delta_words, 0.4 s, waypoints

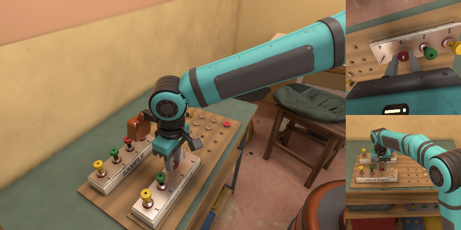R -20 471 404, 0 100 0, -55 0 -83, 29. Camera 1279, -3 59 81, 100 4 0

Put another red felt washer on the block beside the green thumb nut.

R down 14 tipaway 0 close 28
